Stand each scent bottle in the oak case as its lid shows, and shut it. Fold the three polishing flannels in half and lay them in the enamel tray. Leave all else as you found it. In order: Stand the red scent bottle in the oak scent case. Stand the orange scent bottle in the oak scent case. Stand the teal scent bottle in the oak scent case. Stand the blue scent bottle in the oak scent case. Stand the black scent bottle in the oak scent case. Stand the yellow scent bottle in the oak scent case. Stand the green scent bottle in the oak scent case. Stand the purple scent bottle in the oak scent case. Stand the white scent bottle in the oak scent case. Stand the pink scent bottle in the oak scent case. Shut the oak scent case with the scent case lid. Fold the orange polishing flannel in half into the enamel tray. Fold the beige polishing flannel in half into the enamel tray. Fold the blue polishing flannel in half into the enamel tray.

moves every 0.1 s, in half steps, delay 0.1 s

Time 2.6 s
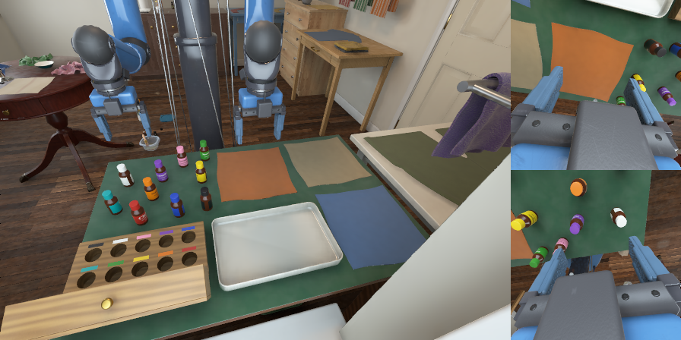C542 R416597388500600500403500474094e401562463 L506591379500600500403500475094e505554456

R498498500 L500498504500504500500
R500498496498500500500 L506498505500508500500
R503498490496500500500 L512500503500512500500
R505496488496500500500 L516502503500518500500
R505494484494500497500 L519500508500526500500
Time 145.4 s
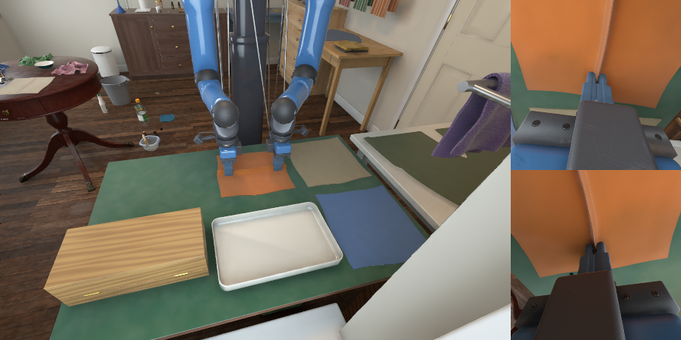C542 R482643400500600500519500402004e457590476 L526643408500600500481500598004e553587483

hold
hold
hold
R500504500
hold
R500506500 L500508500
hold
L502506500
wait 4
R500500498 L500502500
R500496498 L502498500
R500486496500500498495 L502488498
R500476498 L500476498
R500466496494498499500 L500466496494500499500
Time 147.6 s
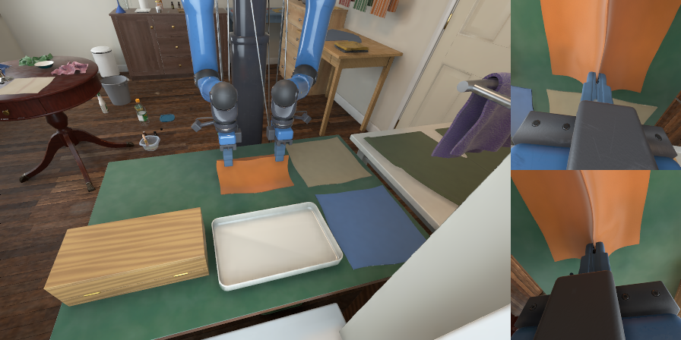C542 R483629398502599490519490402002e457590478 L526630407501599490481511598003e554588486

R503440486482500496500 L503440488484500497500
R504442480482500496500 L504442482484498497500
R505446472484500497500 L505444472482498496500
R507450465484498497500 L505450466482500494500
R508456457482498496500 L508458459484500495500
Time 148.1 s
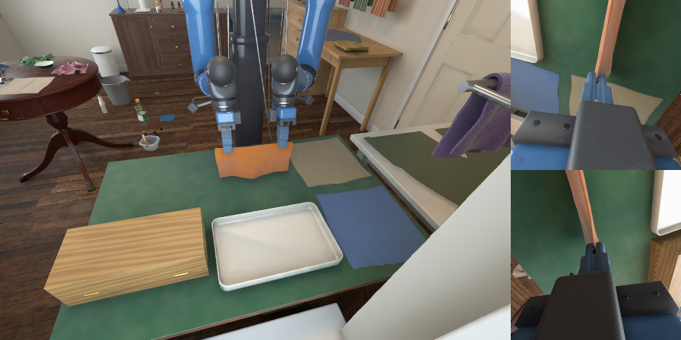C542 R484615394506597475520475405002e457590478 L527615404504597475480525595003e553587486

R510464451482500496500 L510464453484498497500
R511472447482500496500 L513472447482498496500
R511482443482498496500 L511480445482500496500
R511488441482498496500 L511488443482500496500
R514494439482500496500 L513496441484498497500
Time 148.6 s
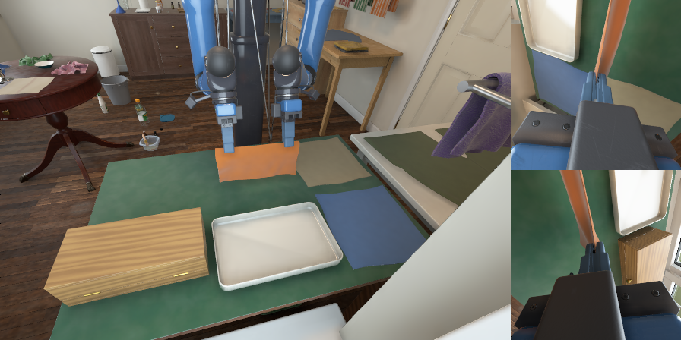C542 R487604380510591459520458411002e459590470 L530604389509591458481542589003e551586480

R514498439488500499500 L514498439488498497500
R512500439 L511498441
R512500439 L511500441
R512500439500498500500 L514502439
R512500439 L513500441500498500500
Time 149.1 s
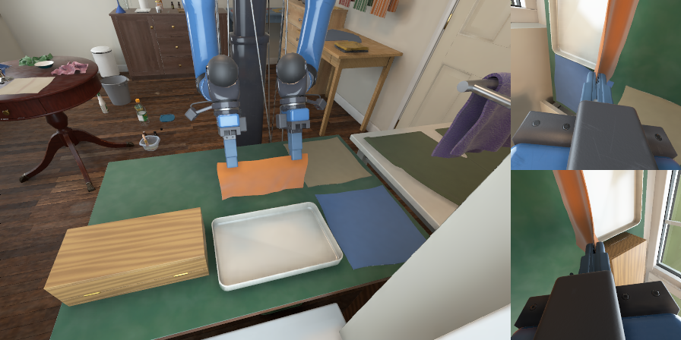C542 R490604363511587452519451415002e462588459 L533604372511587451481550585003e550583471

R512500439 L511498443
R514500439 L511500443
R513500441 L513500441
R511500441498498500500 L513500441
R512500439 L513500441500498500500
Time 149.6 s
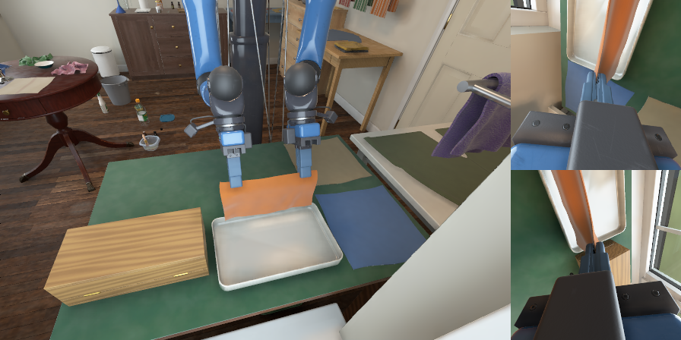C542 R494604346511587452520451415002e466583445 L537604356511587452480550585003e549576458

R512498439 L511500441
R512498439500500500500 L511500441
R512500439 L511500441
R511500441 L511498443
R511498449498498500500 L510498451498498502500
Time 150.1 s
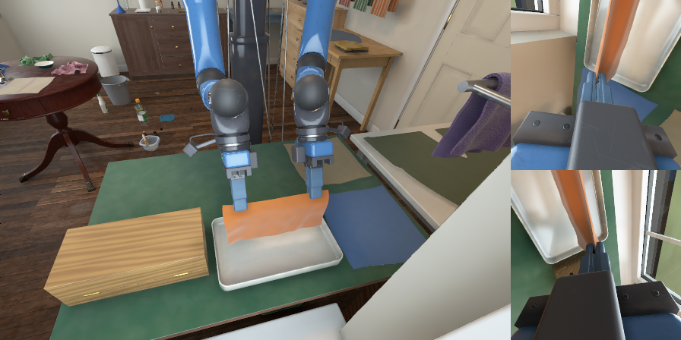C542 R497604330512587452521451415002e470576430 L540604341512587452480549585003e549566445

R508498457 L510498459
R507498466 L507498466
R504498474 L504498474
R504498482500500500500 L503500484
R501498490 L501500490
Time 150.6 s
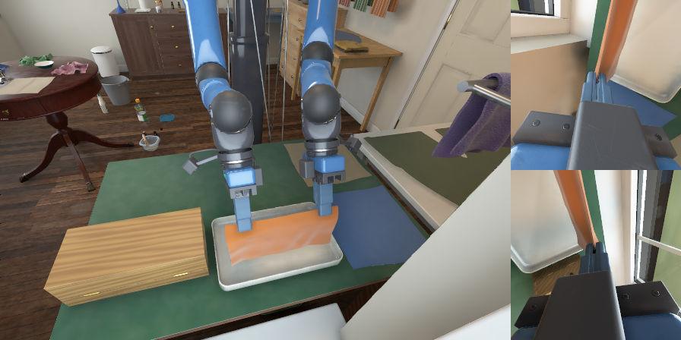C542 R500604317512587452522450416002e472569421 L542604328512587452479550584003e549556435

R500500496
L500498500
hold
hold
hold
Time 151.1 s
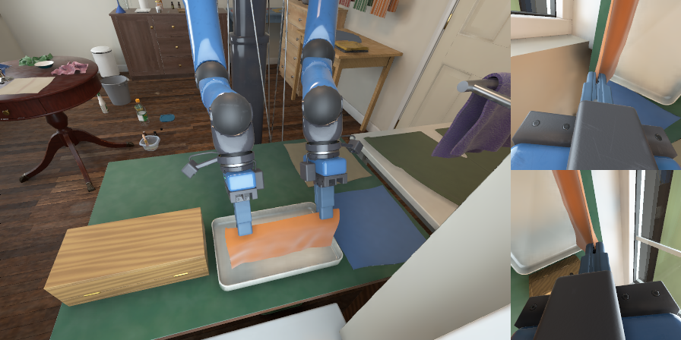C542 R500604315513587452522450416002e472567420 L543604326512587451479550584003e549554434

hold
hold
hold
R500498500
hold
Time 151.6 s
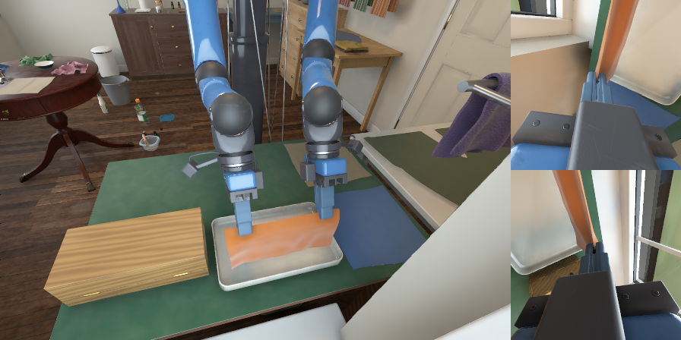C542 R500604315513587452522451416002e472568420 L543605326512587451479550584003e549554434

R500502498 L500500500500498498500
R500506498498500500500 L502504498
R500508496 L503508494
R503512492 L503512492
R503518488 L503516488
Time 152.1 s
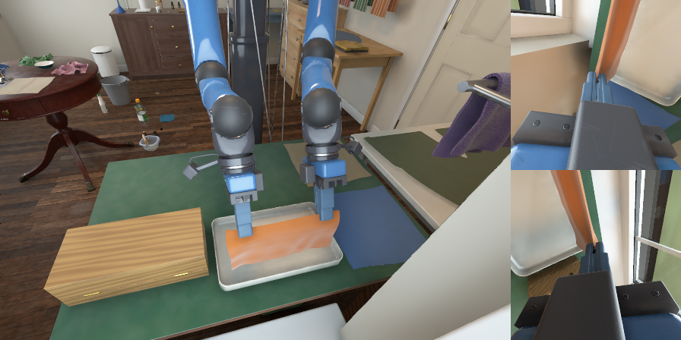C542 R500606315513587452522450416002e472567420 L543606326513587452478550584003e549553433

R503524488 L503522488
R503526490 L503526490
R501526494 L503526494
R497522506 L499524506
R497520516 L497520516
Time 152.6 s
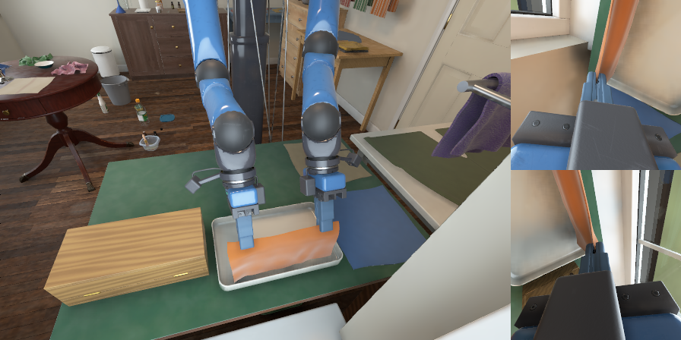C542 R501612312513587452522450416002e473566418 L544612323513587452478550584003e549548429

R494516524 L494516522
R494512526498500500500 L494512526
R493510528 L493510528498500500500
R493510528498500500500 L493510528
R493510528496500500500 L493510528496500498500
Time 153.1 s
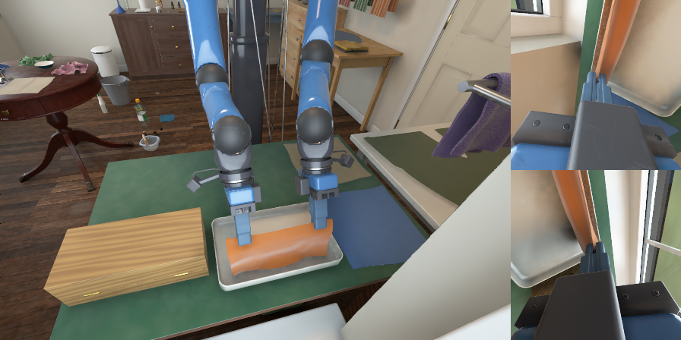C542 R500617318513586451522449417002e471571424 L542617329513586451478551583003e549556436

R494512526496500500500 L494512526
R494514526496500500500 L494514526496500500500
R494516526496500500500 L494514524496500500500
R494518524496500500500 L494518524496500498500
R494518522496500498500 L494520522
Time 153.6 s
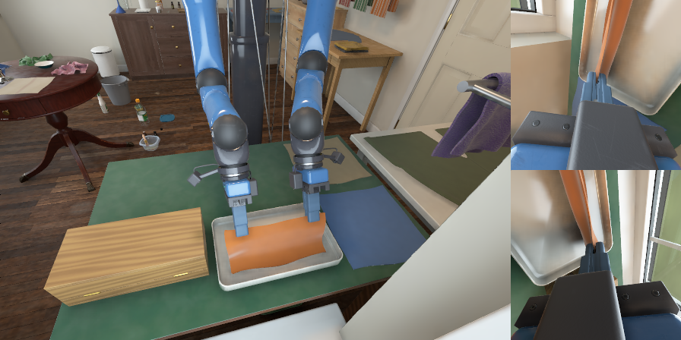C542 R498620325513584448521446418002e469577433 L540620336514585448479553582003e549565444

R494520522496500498500 L494520522496500500500
R494520520496500500500 L496520520496500500500
R496520520496500500500 L496522520496500500500
R496522518 L496522518496500500500
R495526516496500500500 L496524518
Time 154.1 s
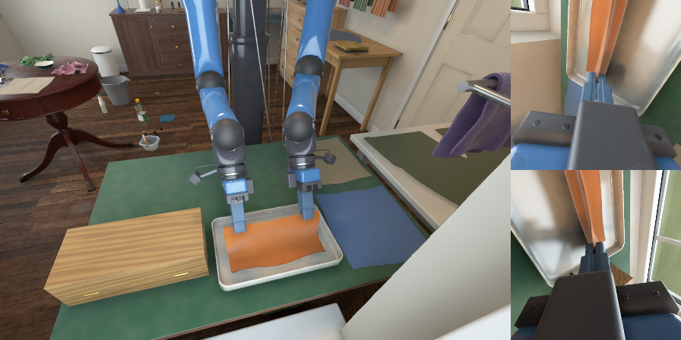C542 R496625330514582445521443420002e467581440 L539625341514583446479556580003e549571451

R495524514 L495524516496500498500
R495526516496500500500 L495526514
R497524514 L497526514496500500500
R497524514496500498500 L499524512496500500500
R499520510 L499520510
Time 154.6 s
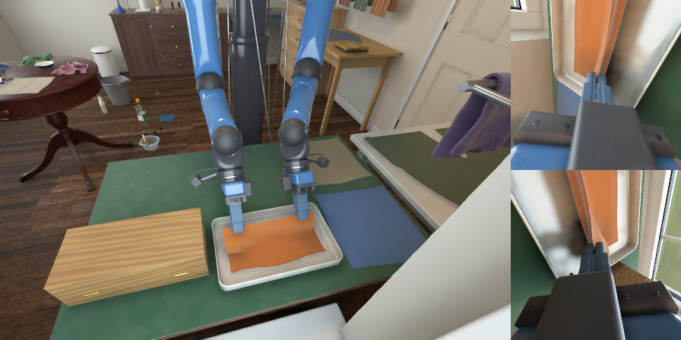C542 R495632334514581443521441422002e465584446 L538632345515581443480559578003e548574456

R497516508498500500500 L499516508498500500500
R497514506498500500500 L497514508
R499512506 L497512506498500500500
R500508504498500500500 L500508504
R500506502 L500506502
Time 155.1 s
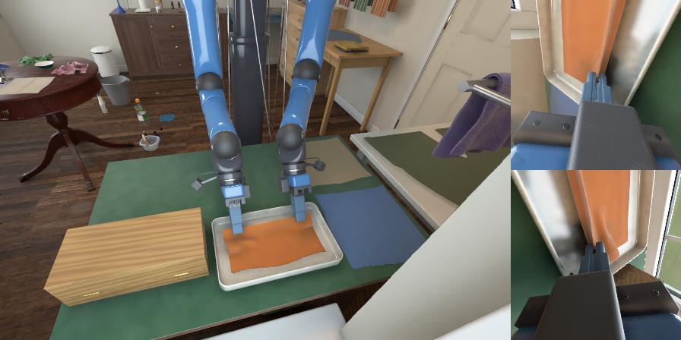C542 R495638337515579441520439423002e465585449 L537638348515579441480561577003e548576458

L500504502
hold
hold
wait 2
R500500504502500500500 L500498502
R497500506506500501500 L500498504504500500500
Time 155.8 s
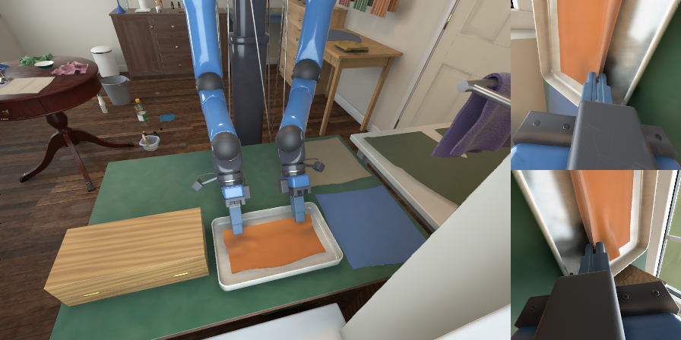C542 R495639337515579440520438424002e465585449 L537639348515579441480561577003e549576458

R497500510510500503500 L497500510510500503500
R497500512514502503500 L497500512514500503500
R497500514516502503500 L497500514514500503500
R497498514514500505500 L497500514514500503500
R497500512512500503500 L497500512514502503500
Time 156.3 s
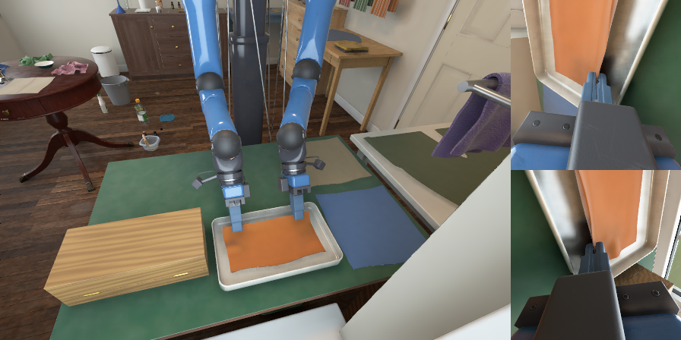C542 R494639340513585449521447418002e465584447 L536639351513584448479554582003e548575457

R497500510510500503500 L499498508510500503500
R497500506508500503500 L499498506506500503500
R500498504 L500500504504500500500
R500500502502500500500 L500500502504500500500
hold
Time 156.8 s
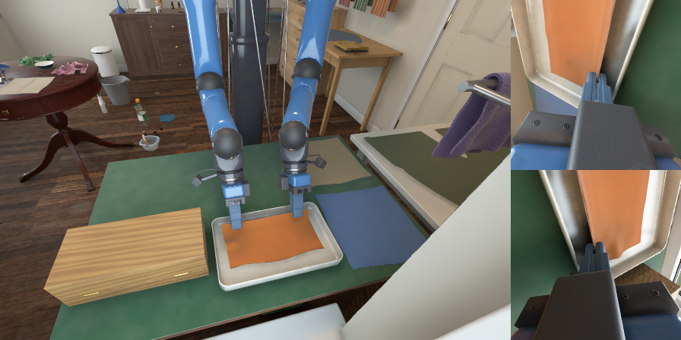C542 R493639342511589455522454414002e466584445 L536639353511589455478546586003e549574456

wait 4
L500500502
hold
hold
L500500500
hold
R500498500500500500512 L500500500498500500511
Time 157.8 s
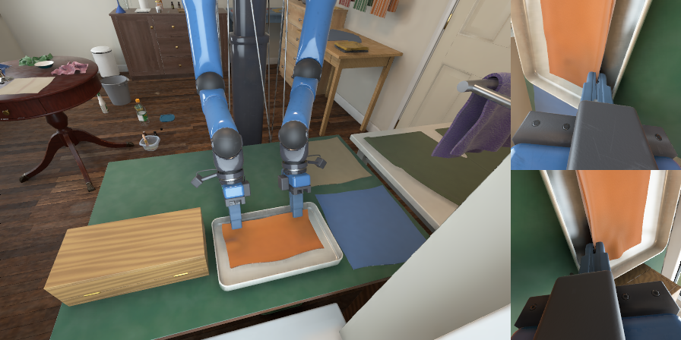C542 R493639342511589456522455414002e466584445 L536639353511589456478545586003e549574455

R500498498 L502498498
R500496496 L502498496
R500498496
hold
hold
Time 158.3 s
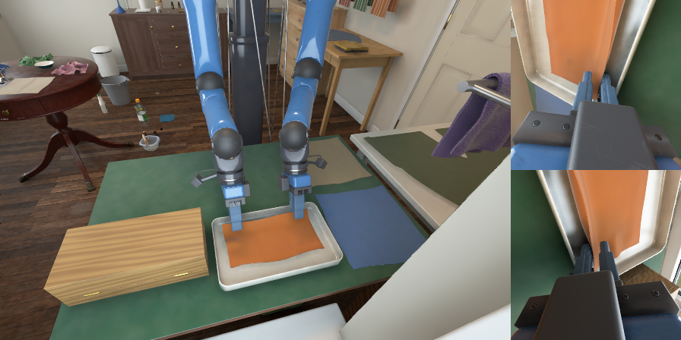C542 R493639341511589456522455414014e466583444 L536639352511589455478546586014e549574455

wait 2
R500494502 L500494500502498500500
R500490504 L498490502
R500484504 L498484504
R499478506 L499478508
R499470510 L499468510
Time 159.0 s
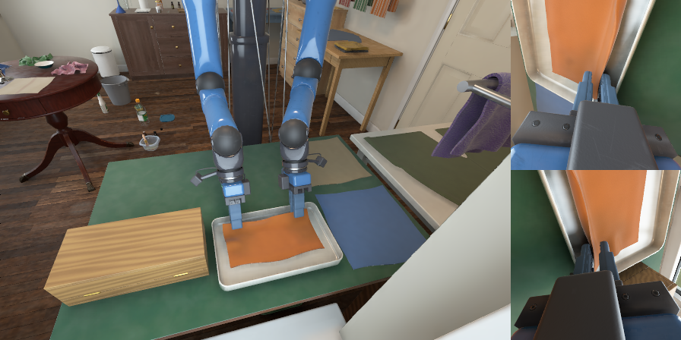C542 R493637342511589456522455414014e466583445 L536637353512589456477545586014e549574455

R501462514 L501462512
R506458523 L506460523
R511460535502500500508 L513462535500500500508
R521472552 L521470552
R532482565500498500516 L530482565502500500517
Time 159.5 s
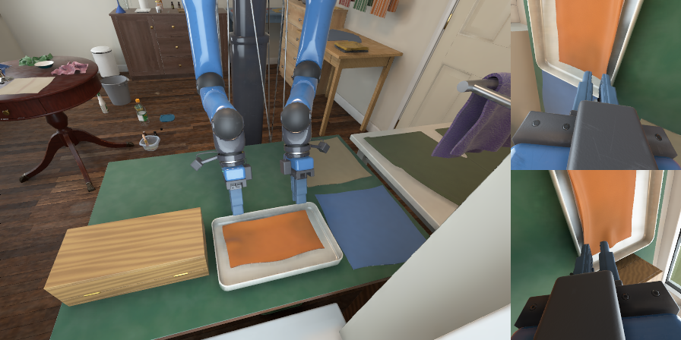C542 R494627347511589456522455413014e465585449 L537627358511589456478545586014e550578461

R538492572504500500500 L538494570504500502500
R540498570508500503510 L540500570508500503508
R540502568512500503500 L540502568512500503500
R542504566514500503506 L542502566514500503506
R547506562514500503500 L547506562514500503500
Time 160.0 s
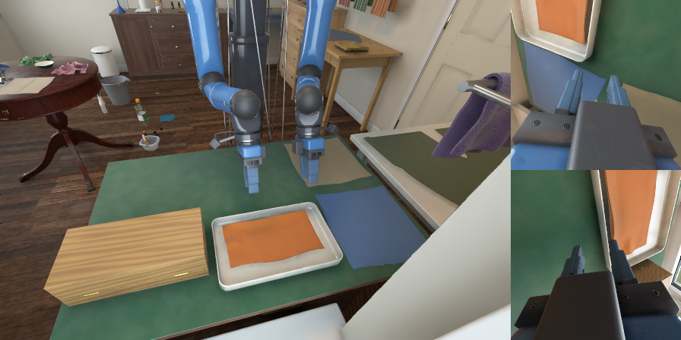C542 R504624366510591461523460411039e465588460 L547625377509592461477540589039e556585477

R551506561514500501500 L549506561514500503500
R553506561514500501500 L553506561514500501500
R555506559514500503500 L555508559514500501500
R555506557514500503500 L555508559514498503500
R553506557514500503500 L553508559514498503500
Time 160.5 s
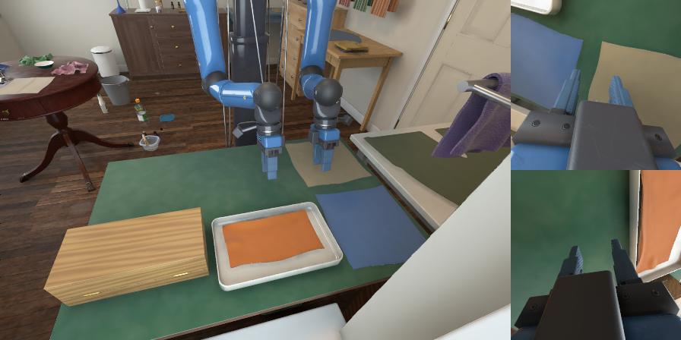C542 R518626383507596472524472407045e468588462 L561626394507596473476528593045e560588488

R553506559514498503500 L553506557514500503500
R555506559516498503500 L553506557514500503500
R555508559516500503500 L553506559514500503500
R555506557514500501500 L553508559516500503500
R553506559514500501500 L555508559516500503500
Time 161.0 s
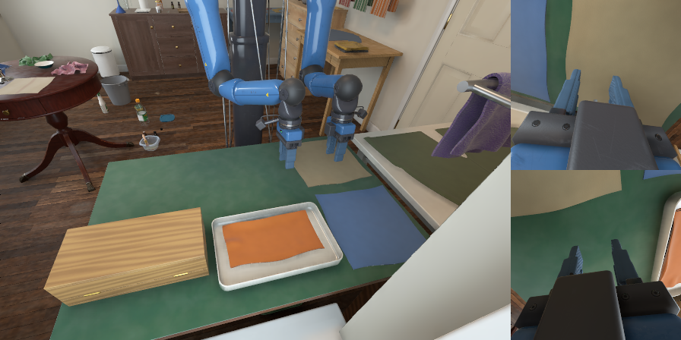C542 R533628400503599485525485404045e474587461 L575628410503599485475515596045e562589496

R551506557514500503500 L553506557514500501500
R548506550512500503500 L546506550512500501500
R540504542510500501500 L538504542510500501500
R531502533508500501500 L529504533508500501500
R522502526506500501500 L522502524506500501500
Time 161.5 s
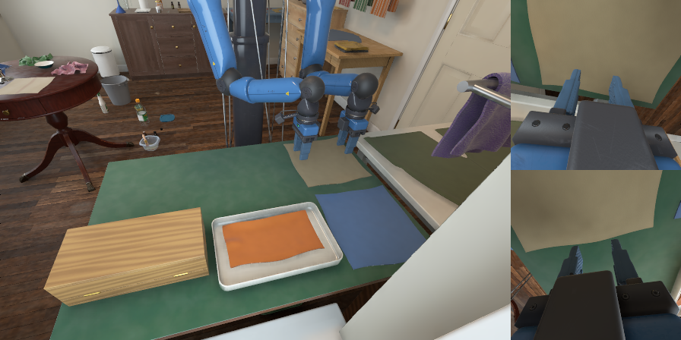C542 R547630414501600496525496403045e481585461 L589630425500600497475503597045e563590500

R516502518504500500500 L516502518504500500500
R511502511504500500500 L511500511504500500500
L505500507
R500500502
hold
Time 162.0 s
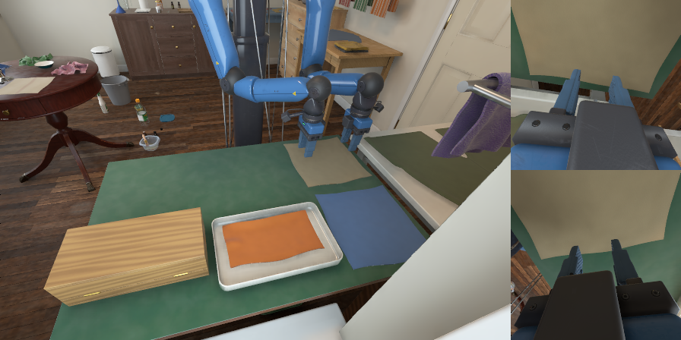C542 R551630418500600500525500403045e484584460 L593630429500600501475499597045e563590500

hold
hold
R500518500 L500518500
R502538498 L502536498498500500500
R502544498 L502544498
R500540500 L500542500
